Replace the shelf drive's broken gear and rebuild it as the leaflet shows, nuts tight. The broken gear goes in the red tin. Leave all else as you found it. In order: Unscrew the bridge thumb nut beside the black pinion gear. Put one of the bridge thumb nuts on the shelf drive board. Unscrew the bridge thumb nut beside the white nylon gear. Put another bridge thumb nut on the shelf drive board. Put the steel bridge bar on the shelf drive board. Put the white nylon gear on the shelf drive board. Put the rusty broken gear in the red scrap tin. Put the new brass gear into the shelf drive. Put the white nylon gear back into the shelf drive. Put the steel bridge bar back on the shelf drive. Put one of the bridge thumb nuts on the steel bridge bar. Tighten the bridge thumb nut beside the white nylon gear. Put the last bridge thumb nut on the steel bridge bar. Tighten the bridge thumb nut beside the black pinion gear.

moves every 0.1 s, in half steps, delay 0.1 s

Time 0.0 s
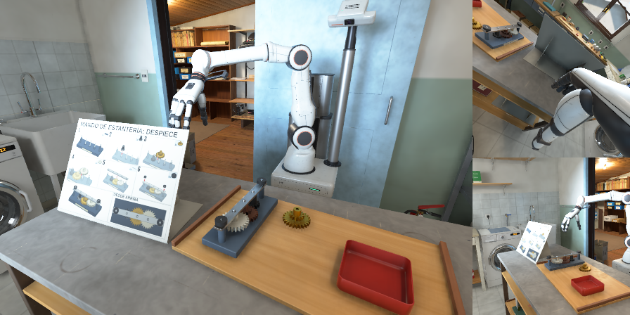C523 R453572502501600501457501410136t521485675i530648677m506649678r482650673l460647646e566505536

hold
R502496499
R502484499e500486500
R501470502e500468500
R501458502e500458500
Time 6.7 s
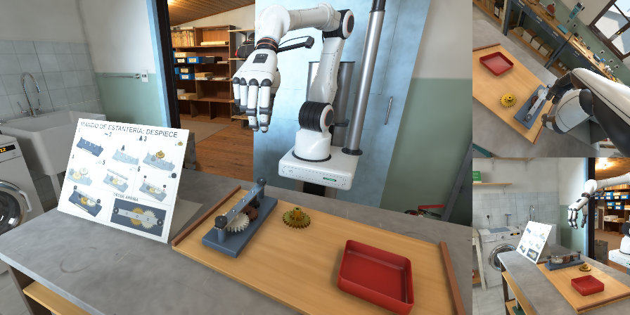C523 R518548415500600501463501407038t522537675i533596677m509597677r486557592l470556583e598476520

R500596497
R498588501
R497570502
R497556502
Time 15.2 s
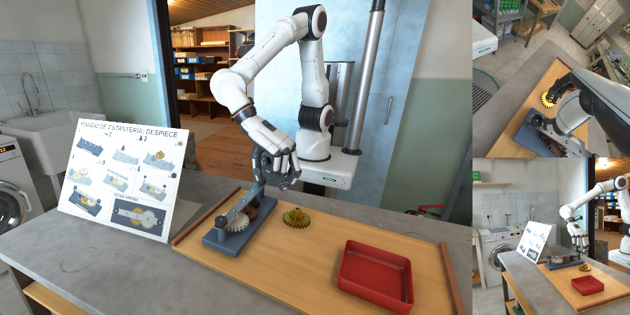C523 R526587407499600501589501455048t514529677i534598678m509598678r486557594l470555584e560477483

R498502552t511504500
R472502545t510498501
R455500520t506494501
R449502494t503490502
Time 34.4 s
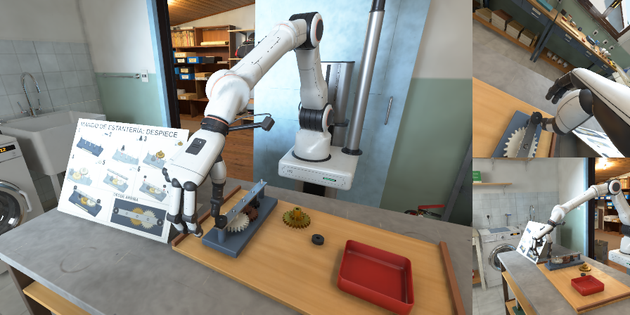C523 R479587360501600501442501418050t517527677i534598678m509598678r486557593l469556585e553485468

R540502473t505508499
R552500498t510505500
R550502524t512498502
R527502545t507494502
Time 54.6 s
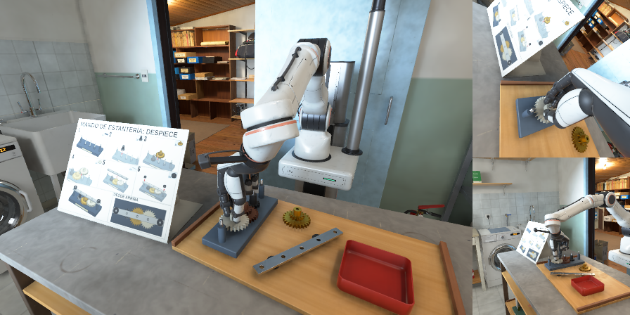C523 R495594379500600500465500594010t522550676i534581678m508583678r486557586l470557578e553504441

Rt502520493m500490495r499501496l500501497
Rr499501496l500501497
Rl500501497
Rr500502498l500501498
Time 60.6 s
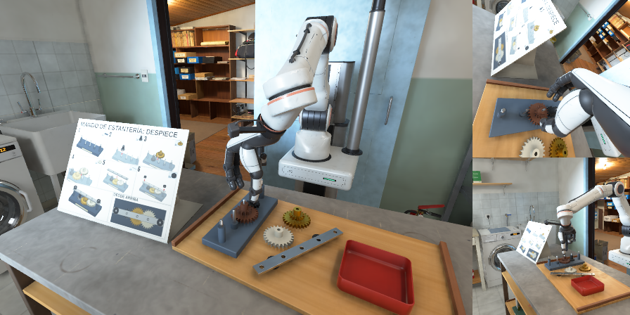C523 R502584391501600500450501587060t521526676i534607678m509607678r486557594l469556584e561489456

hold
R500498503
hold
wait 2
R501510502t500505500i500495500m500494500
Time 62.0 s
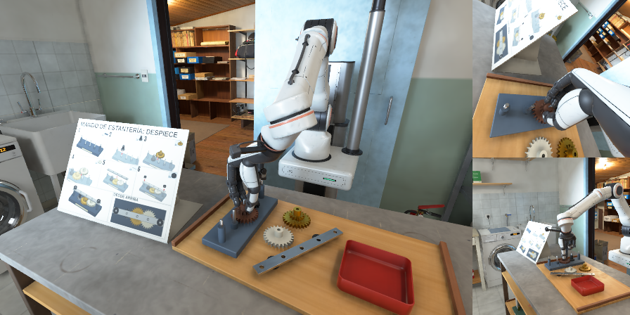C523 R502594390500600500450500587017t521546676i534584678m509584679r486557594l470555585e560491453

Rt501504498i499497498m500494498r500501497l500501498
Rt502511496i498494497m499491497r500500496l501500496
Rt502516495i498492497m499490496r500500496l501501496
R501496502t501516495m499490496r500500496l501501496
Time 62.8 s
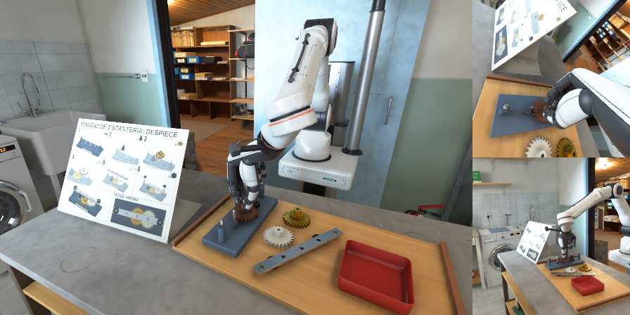C523 R502592390500600500450500587010t523550676i534581678m509582678r486557586l470557578e560491454

R500448503r500501496l500501497
R501448502r500501497l500501497
R500458500
R500472500t499517494r499502498
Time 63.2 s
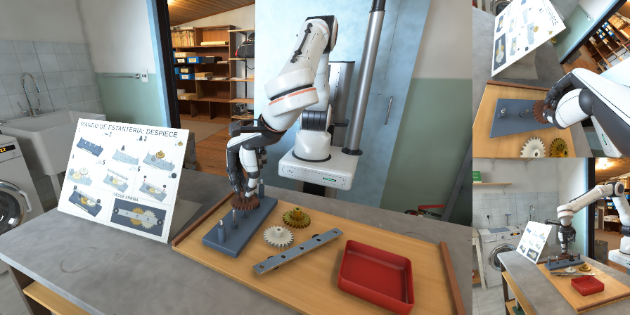C523 R502582390500600500450500587010t523550675i534581678m509582678r486558582l469558574e562489456

R500484503
hold
Rr500502499l500501499
hold
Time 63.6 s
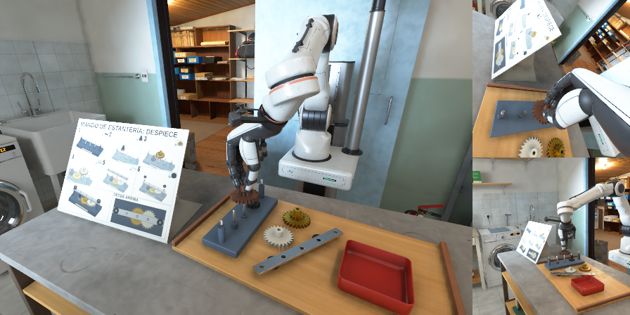C523 R502579390500600500450500587010t522550675i534581678m509581678r486560580l469559573e562488457

R501494502
R504484499500498500500
R511476494500496500500
R526482482500494500500
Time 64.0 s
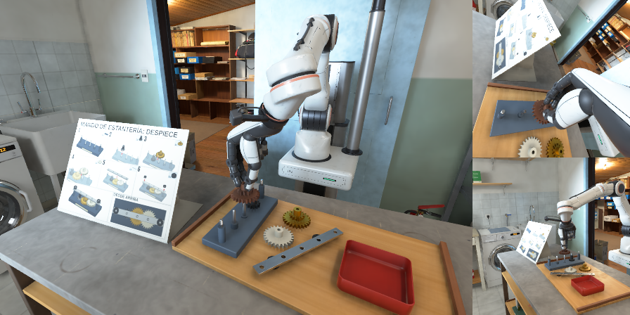C523 R503577390500600500449500586010t522550675i534581678m509581678r486561579l469560572e562488457

R545496470500490500500
R562508456500486500500
R576510445500482500500t498517494
R584512439500480500500
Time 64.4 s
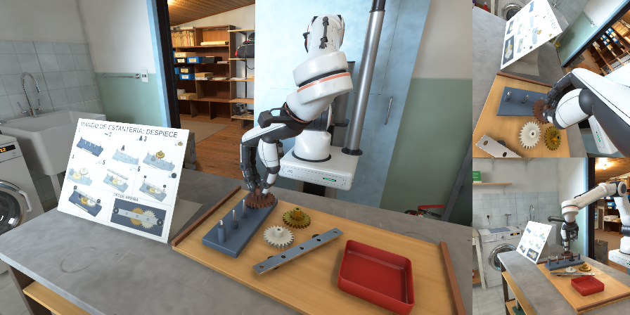C523 R514578381500600500442500582010t522550675i534581678m509581678r486561579l469560572e566489454

R587512436499480498500
R589512435499480498500
R589512438499480498500
R590512437497478500500
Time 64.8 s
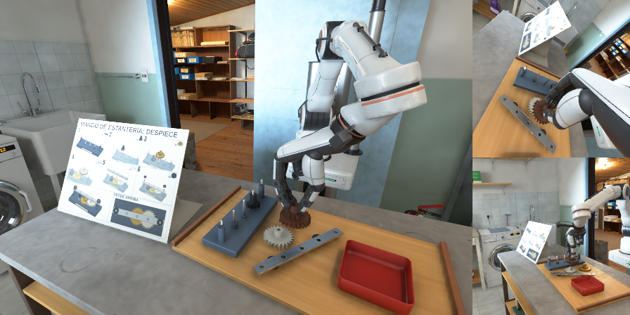C523 R531581368499600501432499573010t522550675i533580678m509582678r486561579l469560572e572493447

R589512435496478498500
R587512436498480497500
R581512441499480498500
R575510446497482500500
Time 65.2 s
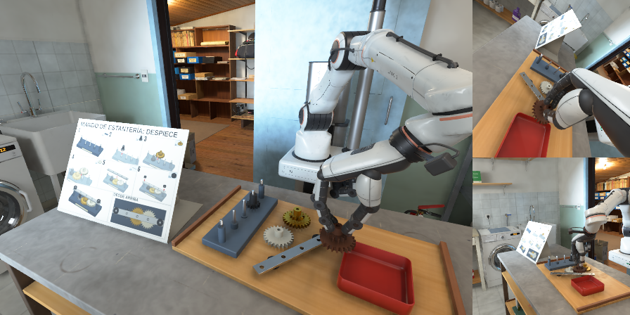C523 R553585352499600501420499560010t522550675i533580677m509582678r486561579l469560572e581500438

R563506453496484498500
R549504462498486497500
R538502470498490497500
R528500481497494500500
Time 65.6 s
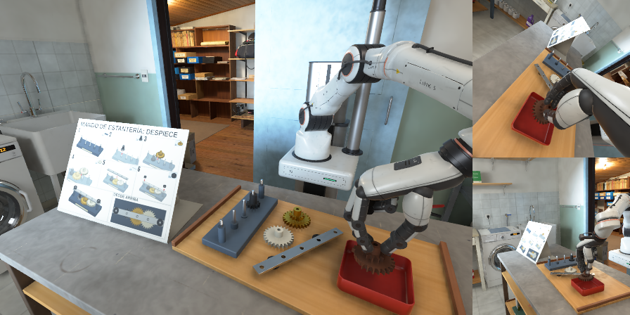C523 R566587342500600501414499551010t522550675i533580677m509582678r486561579l469560572e587509432

R517498489497496500500
R509496495
Rt498517494i499493497m499488494
hold
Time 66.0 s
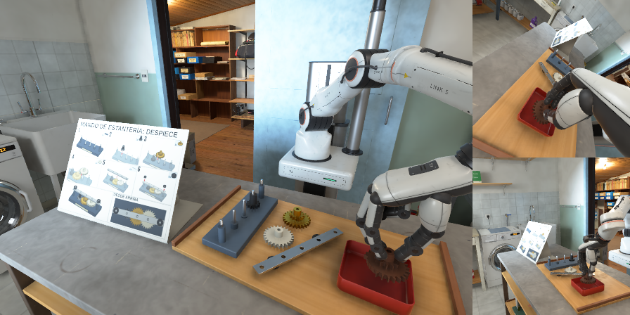C523 R570588339500600500413499549010t522550675i534580677m509582678r486561579l469560572e589512430

hold
hold
R490504510
R482512516
R484520515
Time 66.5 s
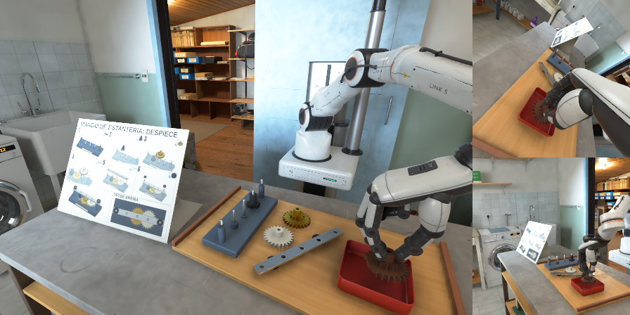C523 R569589339500600500413500549010t521550675i534580677m508581678r486561579l469560572e589511430

R493522508
R498526504
R498524504
R498520504
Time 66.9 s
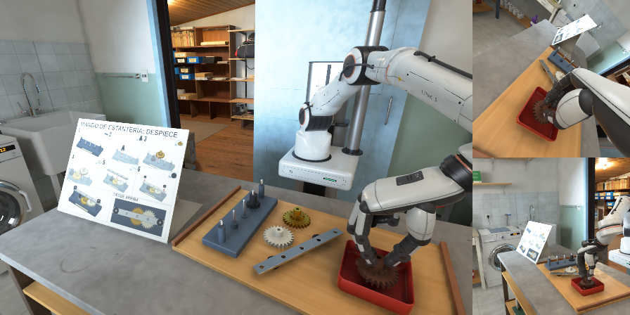C523 R567595341500600500413500548010t521550675i534580677m508582678r486561579l469560572e588510431

R500516503
R500508503
hold
hold
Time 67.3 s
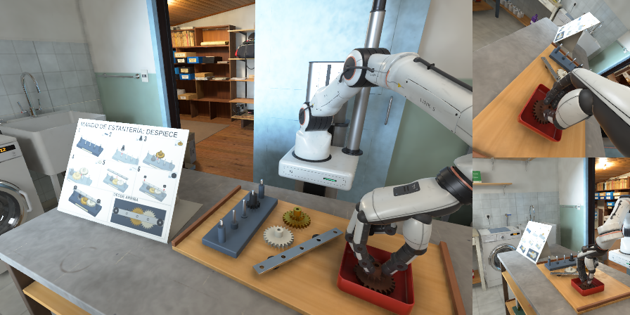C523 R567599341500600500413500549010t521549675i534579677m508581678r486561579l469560572e588511430

Rt499509497i499497499m500494497
Rt499500500i500499500m500499500
Rt500499500i500501500m500501500
R500492503t500499500i500502500m500502500
R498480504t500499500i500502500m500502500
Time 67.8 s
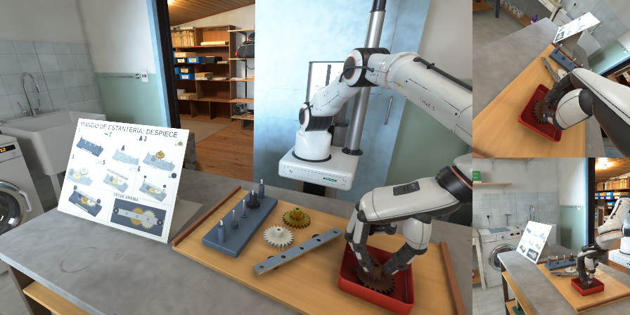C523 R567599341500600500413500549013t521547676i534580677m508582678r486561579l469560572e588511430

R495470509500498500500t500498500i500503500m500502500
R487464526t500491500i500511500m500510500r500498505l501498505
R478466543500498500500t501485501i500516501m500516500l500498504
R465476563500494500500t501482501i500519501m500519500r500497509l501497508
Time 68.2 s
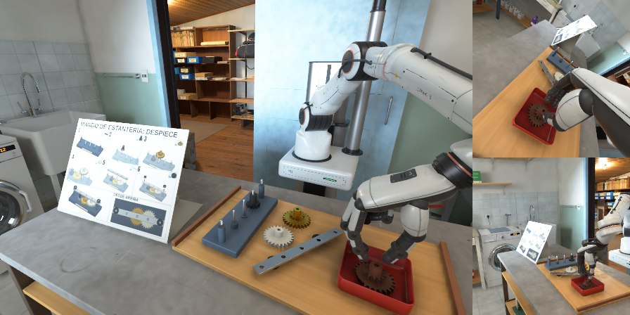C523 R565593345500600500412500547027t521541676i534589677m508590678r486560582l469558575e588507433

R456490580500494500500t500487501i500515501m500514500r500499506l500500505
R447496595500494500500r500500505l500501504
R444496600501492502500t500498500r500500503l500500502
R445496602501492502500r500500503l501500502
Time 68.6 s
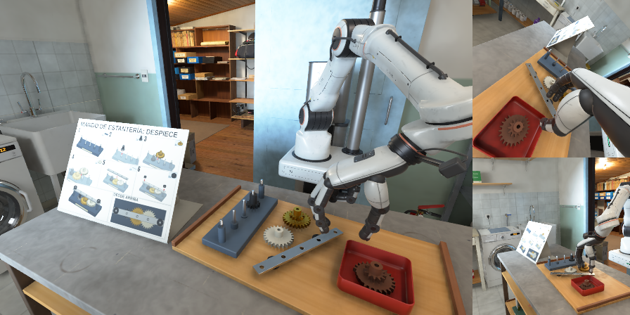C523 R555591362500600499409501543060t521526677i534607678m508607678r486558590l469558581e584492448

R449496596503494500500l501499502
R453496585503494500500r500499502
R458496573502496503500l500499501
R467496559502496503500r500499501l500499501
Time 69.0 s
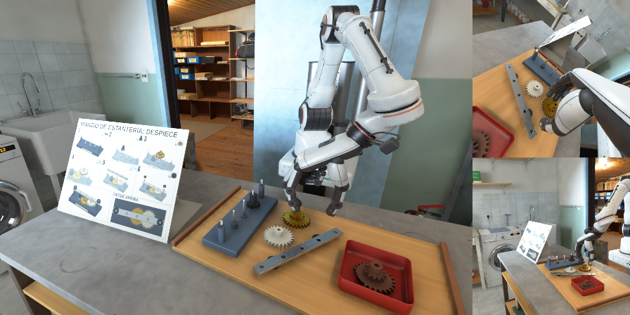C523 R545591382501600499407501537060t521526677i534607678m508607678r486558593l469557583e580481466

R473498547l501499501
R482498535l501499501
R487498523501500502500
R493498511
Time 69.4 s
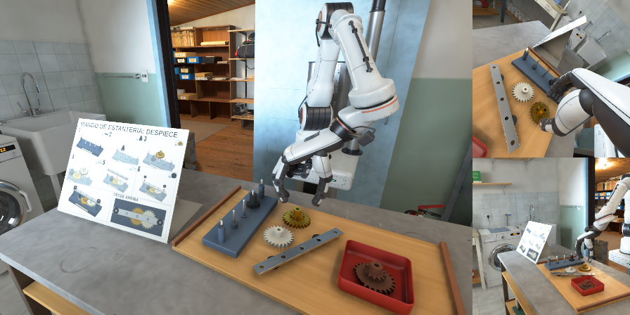C523 R540591391500600500407500536060t521526677i534607678m508607678r486557594l470555584e579477475

hold
hold
hold
R501510504t500506500i500493500m500494500
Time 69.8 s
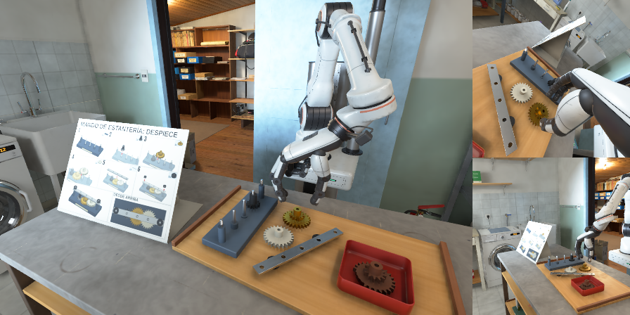C523 R539591392500600500406500535060t521526677i534607678m508607678r486557594l470555584e579477476

R501524507t500512500i500488500m500489500
R499534506t500512500i499487500m501488500
R500534503t500511500i499486500m501488500
R500528503t500511500i500486500m500488500
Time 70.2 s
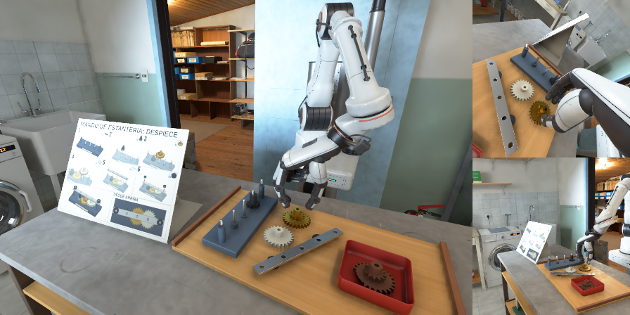C523 R539596392500600500406500535036t521538677i534594678m509595678r486557594l470555584e579478474

R500518503t500511500i500488500m500487500
R500508503t500510500m500494500
Rt500501499
Rt501508497i499494498m499498498r500500498l500500499
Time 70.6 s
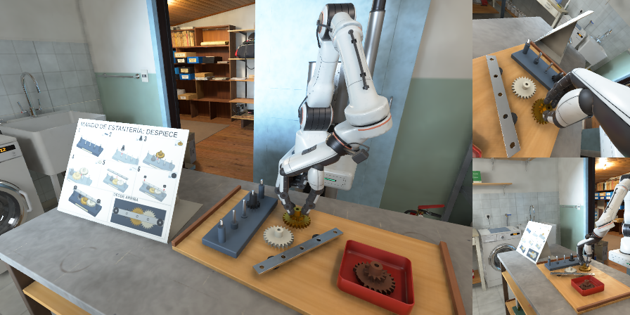C523 R539600392500600500406500535015t521547678i534582679m509583678r486557594l470555584e579478472

Rt502516494i498490496m499494496r500500496l501500496
Rt502522492i498488495m499491495r500500496l501501496
Rm500493497r500500496l501501496
R498494501t503521493i497487495r500500496l501501496
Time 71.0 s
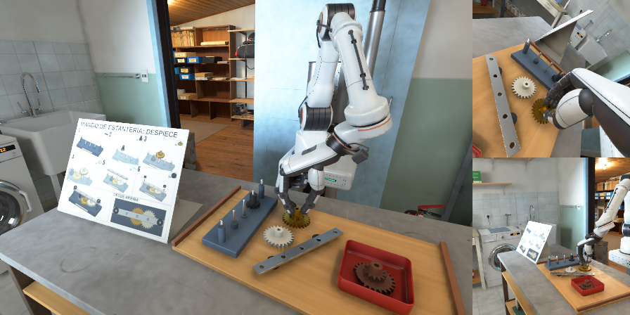C523 R539600393500600500406500535012t521548676i534581678m508581676r486557590l470556581e579479472

R500482500i497486495m500494498r500500496
R497464500500498500500r500501496l500501497
R484446500500494500500m500493497r500501496l500501497
R466434502499492498500
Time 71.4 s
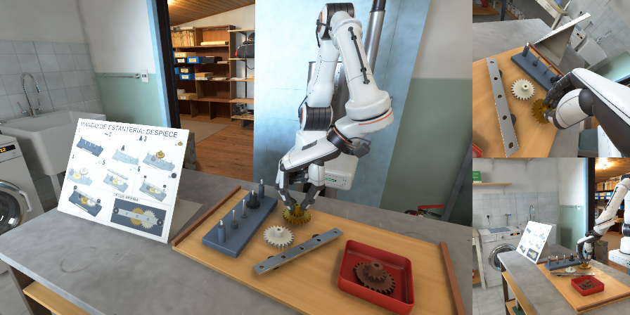C523 R539597392500600500406500535010t520550675i535581678m509581676r486557585l470557577e579478473

R440434501499486498500t505519494r499501497l500501497
R418440499500480500500
R406444497501478502500i496487495r499502498l500501498
R409446498500478503500
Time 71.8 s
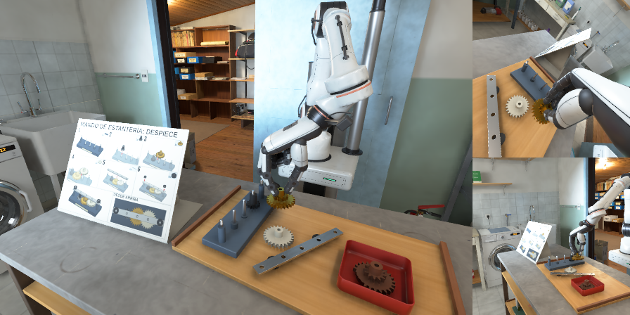C523 R524583392501600500403501523010t520550676i535581678m509581676r486558581l469558573e577476481

R418452499497480502500
R428458498497482502500t506519494r500502499l500501500
R443470499500486503500
R456482499500490503500
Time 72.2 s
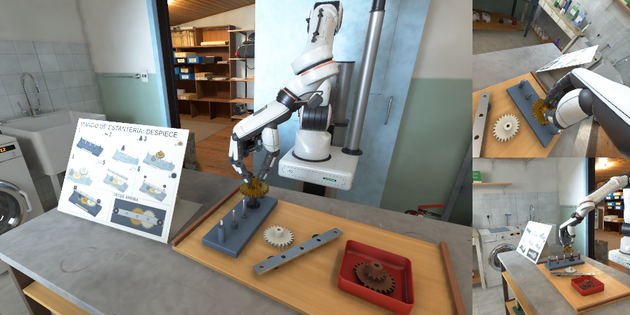C523 R507574391501600500400501508010t520550676i534581678m509581676r486560580l469559572e575475485

R474506500
R488526501497498502500
R498530501
R500520503
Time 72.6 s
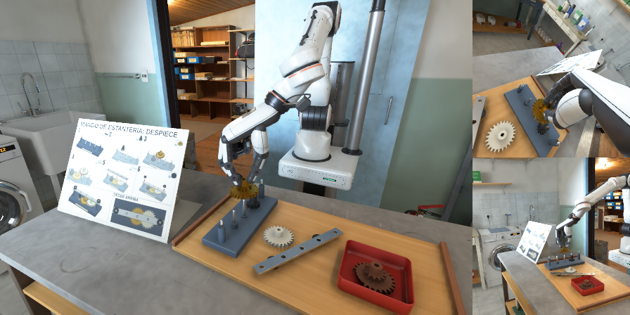C523 R502577391501600500400501504010t520549676i534581678m509580676r486561580l469560572e573475484

R501508502
hold
hold
hold
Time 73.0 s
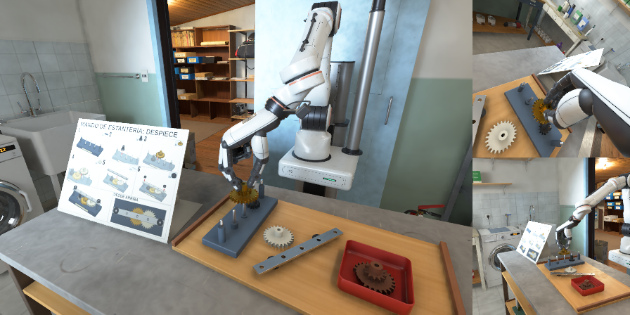C523 R502579391500600500400500504010t520549676i534581678m509580676r486561580l469560572e573475483

hold
R500500503500494500500t506520494i496485495
R501504502500490500500
R501504502500490500500
R501504502500492500500
